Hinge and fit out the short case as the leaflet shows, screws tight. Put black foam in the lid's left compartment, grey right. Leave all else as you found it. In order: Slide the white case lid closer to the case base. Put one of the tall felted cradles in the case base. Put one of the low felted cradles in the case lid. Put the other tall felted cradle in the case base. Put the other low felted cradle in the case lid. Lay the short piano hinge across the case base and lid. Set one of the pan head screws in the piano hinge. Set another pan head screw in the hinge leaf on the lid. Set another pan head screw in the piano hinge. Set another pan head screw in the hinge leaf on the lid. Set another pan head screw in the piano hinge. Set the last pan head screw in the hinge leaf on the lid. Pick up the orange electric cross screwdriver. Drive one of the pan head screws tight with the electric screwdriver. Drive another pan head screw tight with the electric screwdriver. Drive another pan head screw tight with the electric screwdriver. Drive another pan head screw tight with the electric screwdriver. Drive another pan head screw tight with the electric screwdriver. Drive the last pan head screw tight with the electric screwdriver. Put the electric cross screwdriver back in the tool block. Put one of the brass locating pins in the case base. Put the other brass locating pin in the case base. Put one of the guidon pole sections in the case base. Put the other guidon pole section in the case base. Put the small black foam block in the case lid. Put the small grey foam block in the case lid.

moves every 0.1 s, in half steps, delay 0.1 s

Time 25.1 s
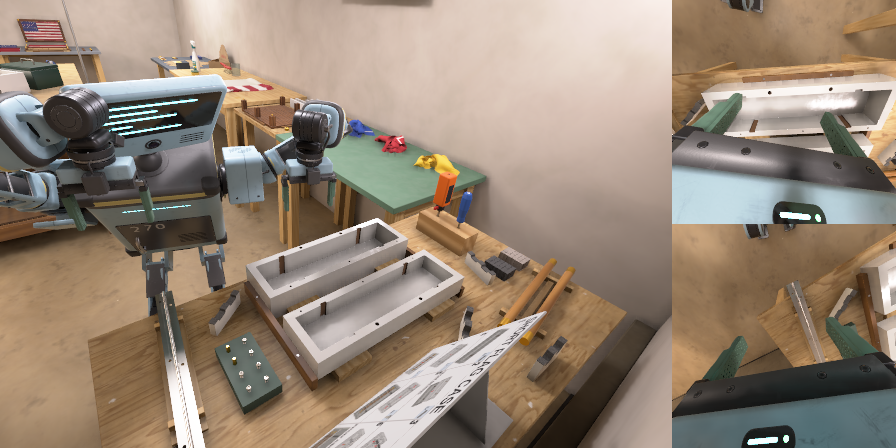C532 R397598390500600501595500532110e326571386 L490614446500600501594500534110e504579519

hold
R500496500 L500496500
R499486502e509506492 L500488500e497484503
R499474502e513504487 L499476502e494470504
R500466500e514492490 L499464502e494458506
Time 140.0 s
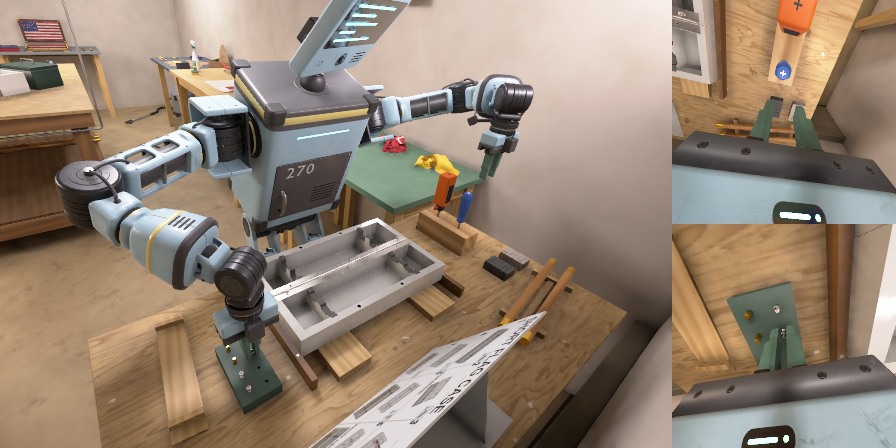C532 R467653359500600500580500559008e396577383 L617596472500600500580500560028e614556548

hold
R500498500
R500488500
R500476500
R500472500
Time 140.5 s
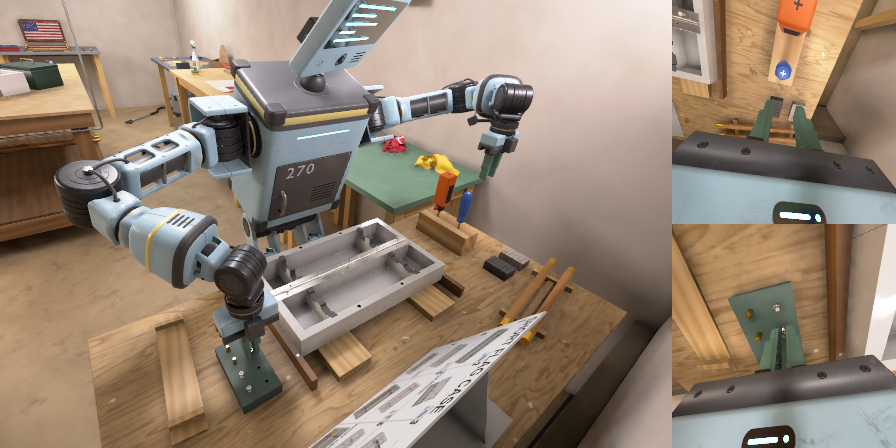C532 R467650359500600500580500559008e396576383 L617596472500600500580500560028e614556548

R500476500e503486499
R500486500
R502492501
hold
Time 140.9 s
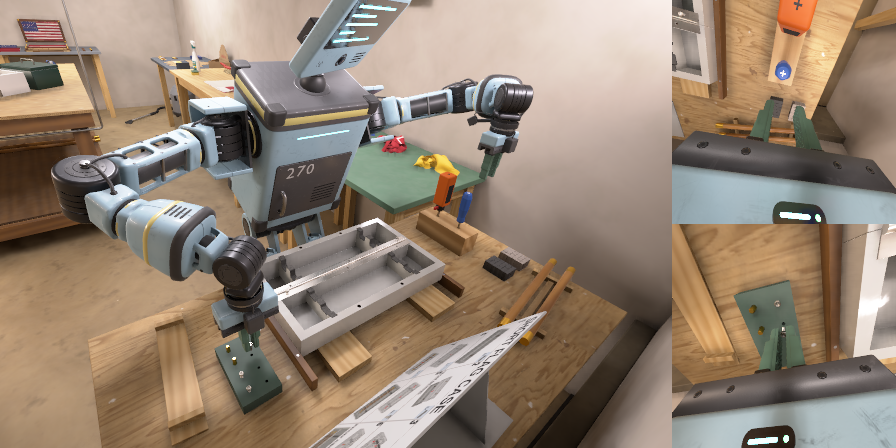C532 R467647359500600500580500559008e395574383 L617596472500600500580500560028e614556548

R500500500
hold
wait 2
R505476512
R510454526
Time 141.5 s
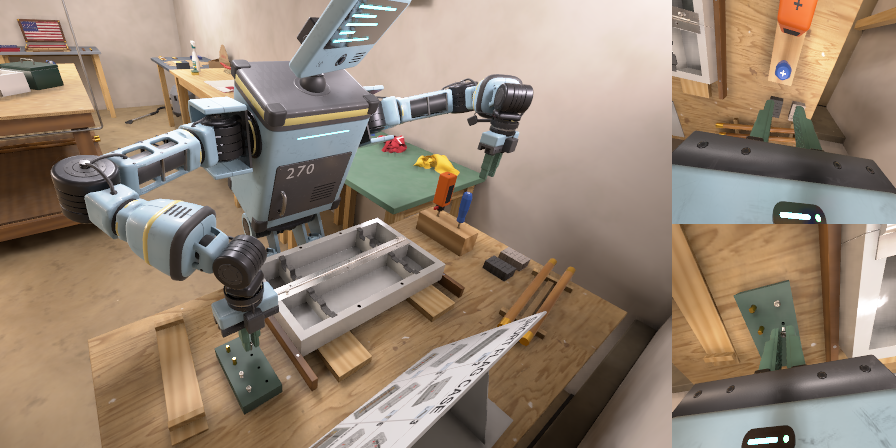C532 R467645360500600500581500559008e395574384 L617596472500600500580500560028e614556548

R521446553
R530450577
R536456589
R538462592
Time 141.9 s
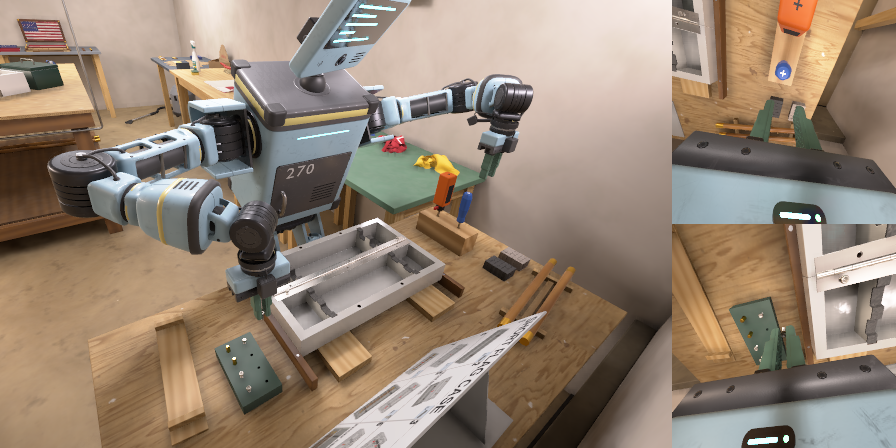C532 R473634375500600500581500559008e397571383 L617596472500600500580500560028e614556548

R538464592e536478486
R536468589e547472486
R531484575e544482487
R523504558e535500488
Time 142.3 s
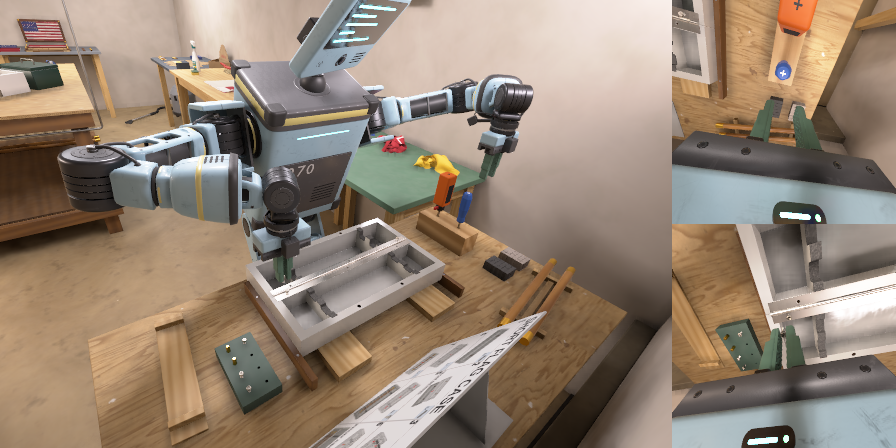C532 R481628394500600499581501559008e405566380 L617596472500600500580500560028e614556548

R513522531e523510493
R505534510
R500524500
R500510500
